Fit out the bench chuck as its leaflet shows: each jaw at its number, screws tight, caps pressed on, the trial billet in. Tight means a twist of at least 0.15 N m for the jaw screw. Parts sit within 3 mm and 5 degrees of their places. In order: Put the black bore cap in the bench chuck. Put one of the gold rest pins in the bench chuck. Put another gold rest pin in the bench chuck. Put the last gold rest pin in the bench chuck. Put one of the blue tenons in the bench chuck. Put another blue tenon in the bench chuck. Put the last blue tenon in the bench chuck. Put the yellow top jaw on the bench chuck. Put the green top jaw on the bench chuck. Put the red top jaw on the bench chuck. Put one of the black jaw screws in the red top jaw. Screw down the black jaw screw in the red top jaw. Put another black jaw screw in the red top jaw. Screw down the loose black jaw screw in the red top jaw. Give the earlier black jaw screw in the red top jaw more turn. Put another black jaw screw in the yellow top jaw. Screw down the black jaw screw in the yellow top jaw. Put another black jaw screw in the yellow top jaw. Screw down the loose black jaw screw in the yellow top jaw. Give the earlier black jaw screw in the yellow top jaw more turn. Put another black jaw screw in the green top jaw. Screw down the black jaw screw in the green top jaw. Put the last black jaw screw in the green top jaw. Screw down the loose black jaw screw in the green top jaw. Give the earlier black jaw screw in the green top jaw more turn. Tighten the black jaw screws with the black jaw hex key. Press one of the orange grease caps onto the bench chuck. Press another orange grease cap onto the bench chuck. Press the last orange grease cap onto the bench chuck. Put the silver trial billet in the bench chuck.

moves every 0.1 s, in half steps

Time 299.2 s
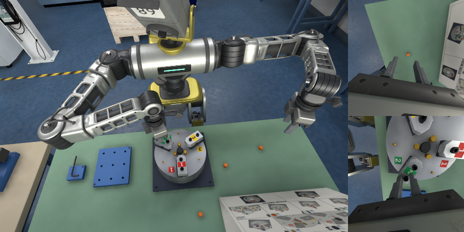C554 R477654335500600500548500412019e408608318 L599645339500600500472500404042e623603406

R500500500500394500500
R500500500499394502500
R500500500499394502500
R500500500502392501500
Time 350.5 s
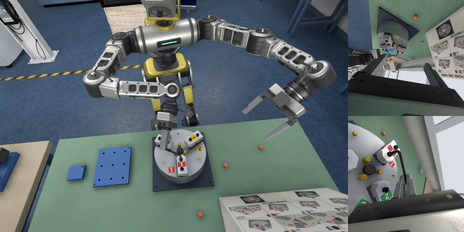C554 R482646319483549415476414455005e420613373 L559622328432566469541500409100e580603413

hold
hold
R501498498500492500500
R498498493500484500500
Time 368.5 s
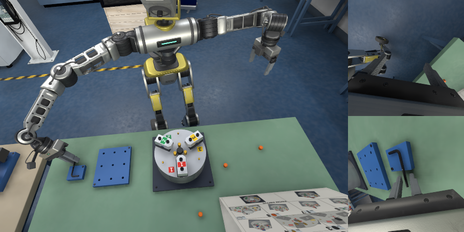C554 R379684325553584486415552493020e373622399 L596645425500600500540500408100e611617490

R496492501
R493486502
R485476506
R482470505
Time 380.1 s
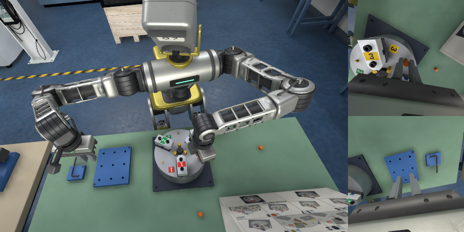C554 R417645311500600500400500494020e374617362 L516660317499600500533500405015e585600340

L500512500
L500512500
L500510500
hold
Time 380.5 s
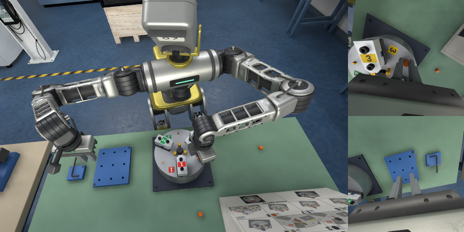C554 R417645311500600500400500494020e374617362 L516662317499600500533500405015e585601339

hold
hold
L500504500
L500506500
L500512500
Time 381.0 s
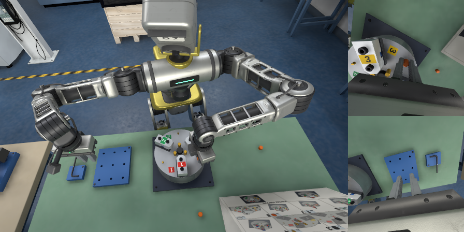C554 R417645311500600500400500494020e374617362 L516663317499600500533500405015e585602339

L500514500
L500514500
hold
L501502498
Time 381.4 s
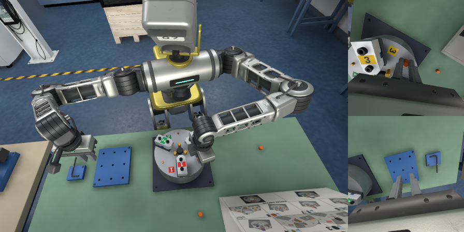C554 R417645311500600499400500494020e374617362 L516663317499600500532500405015e585602339

L500494500
L500492500
hold
hold
hold
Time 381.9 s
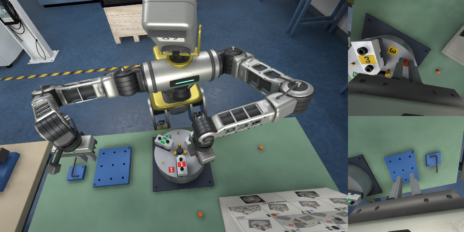C554 R417645311500600500400500494020e374617362 L516663317499600500533500405015e585602339

L500492500498500499510
L500492500498500499508
hold
hold
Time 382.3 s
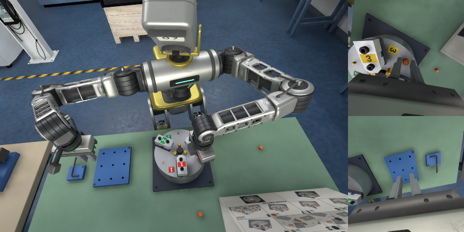C554 R417645311500600500400500494020e374617362 L516662317500600499533499405023e585601339

hold
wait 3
L500502500
hold
hold
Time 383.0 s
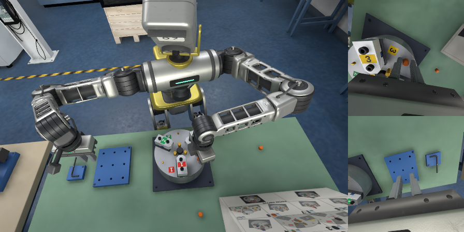C554 R417645311500600500400500494020e374617362 L516662317500600499533499405023e585601339

hold
L500492500
L500484500
L501480498
L504480499
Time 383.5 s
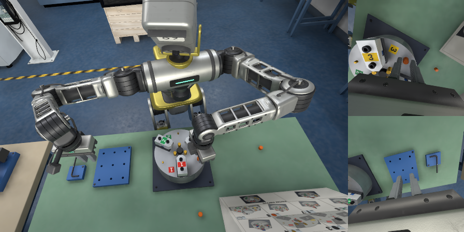C554 R417645311500600500400500494020e374617362 L516660317500600499533499405023e585600340

L529484507
L558492517502500501505
L583502523
L594510527
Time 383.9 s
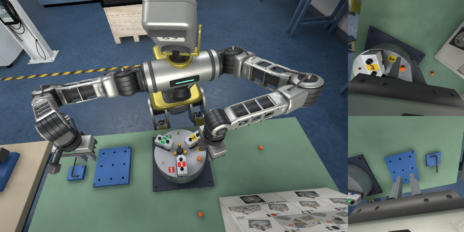C554 R417645311500600500400500494020e374617362 L527658320499600500533500405028e595600345

L598514530e582508563
L598516530
L598518528
L598522528501500498500
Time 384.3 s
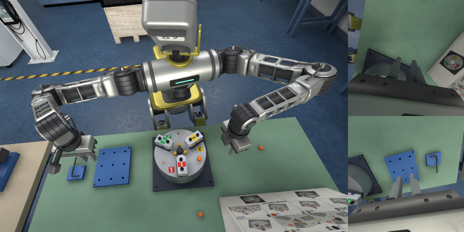C554 R417645311500600500400500494020e374617362 L548661326499600500533500405028e612603360

L598522528
L598524528
L596528527
L592530526
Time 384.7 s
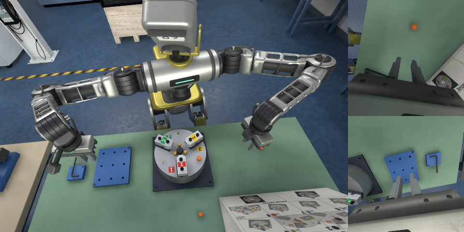C554 R417645311500600500400500494020e374617362 L569667332499600500533500405028e624609379

L585530524
L575532522
L556536516
L539538511
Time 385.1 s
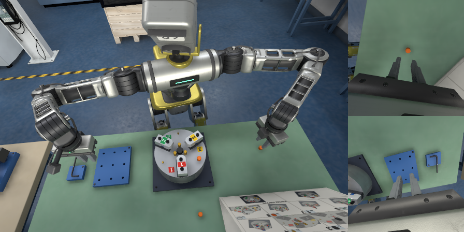C554 R417645311500600500400500494020e374617362 L585674337499600500533500405028e628614395

L522532505
L506526502
L500516500e499496497
hold
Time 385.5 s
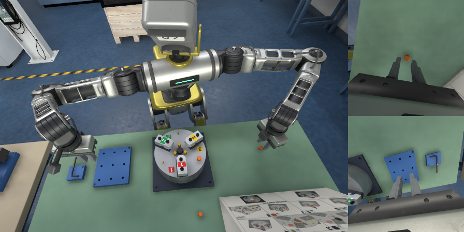C554 R417645311500600500400500494020e374617362 L587680338500600500532500405028e628615396

L501500498
hold
hold
hold
L501510498
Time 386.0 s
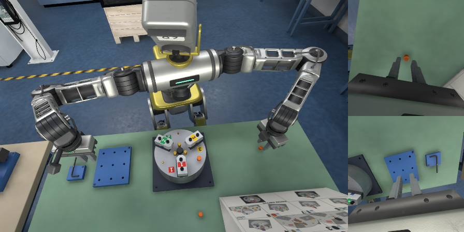C554 R417645311500600500400500494020e374617362 L587680337500600500533500405028e628615396

L501522498
L501528498
L500526500
L500518500
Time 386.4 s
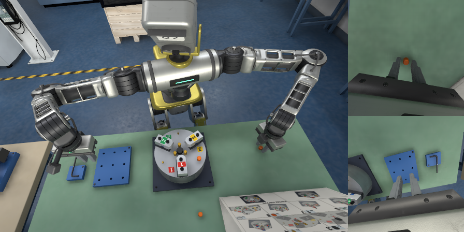C554 R417645311500600500400500494020e374617362 L588685337500600500533500405028e628616395

L500510500
hold
L500502500
L500502500500500500472
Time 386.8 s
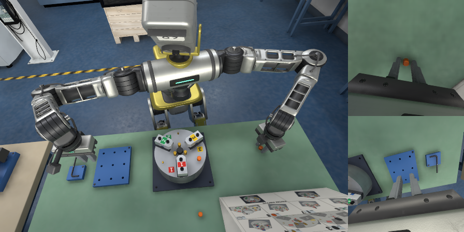C554 R417645311500600500400500494020e374617362 L588686337500600500533500405028e628617395

hold
hold
hold
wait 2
L500488500
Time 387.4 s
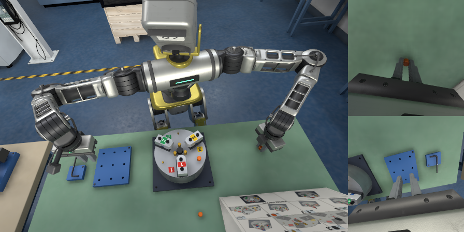C554 R417645311500600500400500494020e374617362 L588686337500600500533500405015e628617395

L497474501
L478458503
L453448503
L433442505
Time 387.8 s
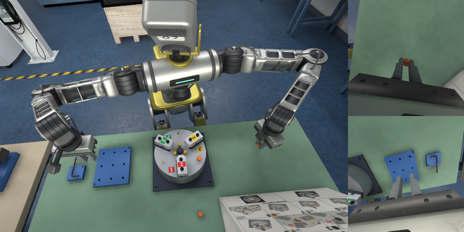C554 R417645311500600500400500494020e374617362 L583678338500600500533500405015e628615393

L420438507
L413440509e481466437
L411442509e472458430
L408444510e464456425
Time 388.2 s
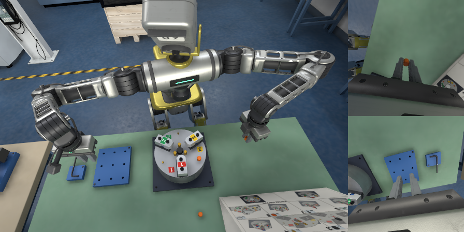C554 R417645311500600500400500494020e374617362 L565665339500600500533500405015e624608380

L406446509
L404452511
L402456510
L400458509
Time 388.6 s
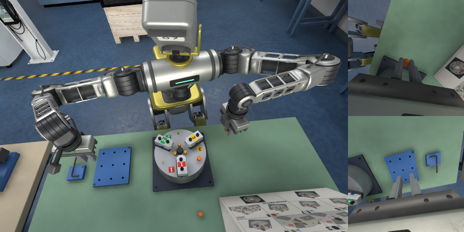C554 R417645311500600500400500494020e374617362 L544654341500600500533500405015e613598363

L400464509e419454431
L398472509e411456437
L396480510e407464442
L393490511e400472446
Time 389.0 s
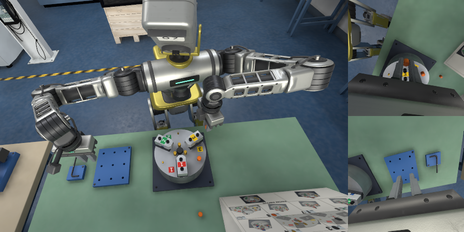C554 R417645311500600500400500494020e374617362 L522648343501600500533500405015e594589349

L396502510e397480454
L405520509
L418532507
L439538505
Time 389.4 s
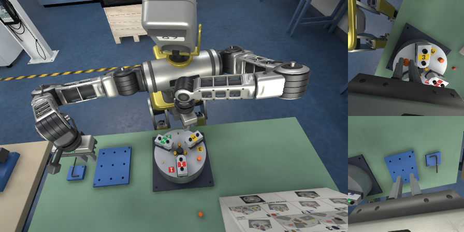C554 R417645311500600500400500494020e374617362 L501651346501600500533500405015e573587340

L456540505
L476536503
L492526499
L501516498
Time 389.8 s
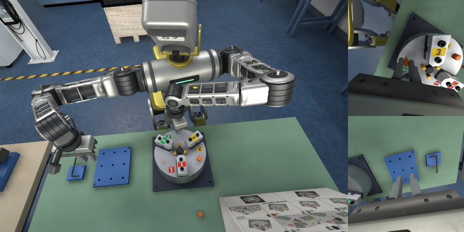C554 R417645311500600500400500494020e374617362 L495659346500600500533500405015e566590337

hold
hold
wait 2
L500502500
L500506500
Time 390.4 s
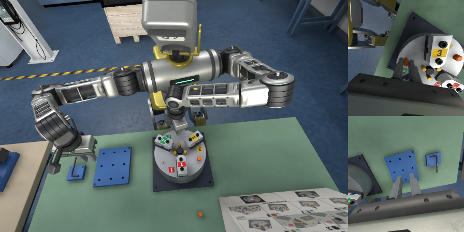C554 R417645311500600500400500494020e374617362 L495659346500600500533500405015e566591337

L500508500
L500508500
L500510500
L502512501
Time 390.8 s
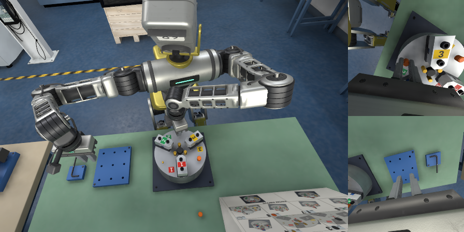C554 R417645311500600500400500494020e374617362 L495661346500600500533500405015e565591336

L502510501
L500504500
hold
hold
L500502500
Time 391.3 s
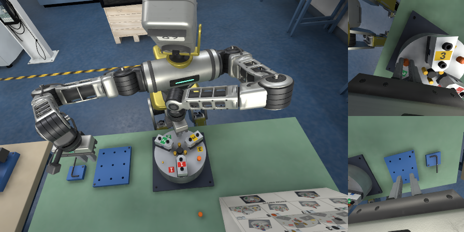C554 R417645311500600500400500494020e374617362 L496663346500600500533500405015e565592336

L500506500
L500512500
L500514500
L500516500
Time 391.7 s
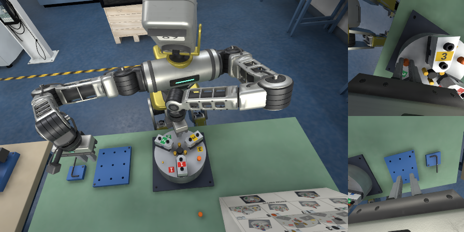C554 R417645311500600499400500494020e374617362 L495663346500600500533500405015e565592336

L500512500
L500502500
L502494501
L502492501
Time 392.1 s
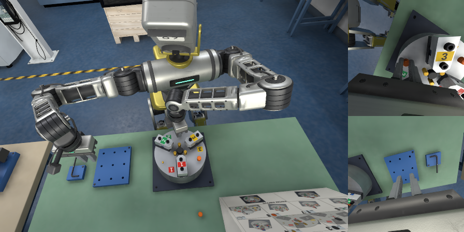C554 R417645311500600500400500494020e374617362 L495664346500600500533500405015e565593336

hold
hold
hold
L500492500501498498510
L500492500501498498508
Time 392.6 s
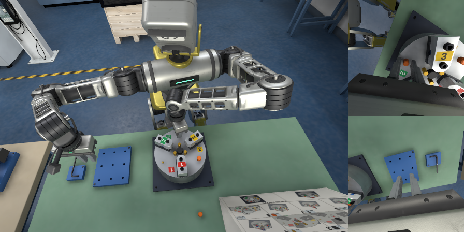C554 R417645311500600500400500494020e374617362 L495663346500600500533500406025e565592336

L500494500500500500500
hold
hold
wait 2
R517496493 L500492500
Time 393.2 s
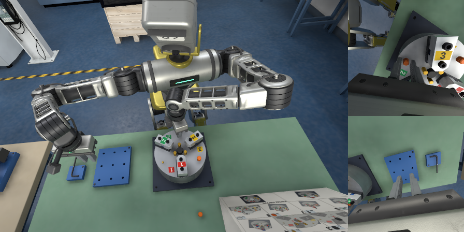C554 R417645311500600500400500494020e374617362 L495662346500600500533500406023e565592336

R537494485500500500508 L500484500
R561494476 L501480498
R576498468 L504476499
R588504462 L521462501
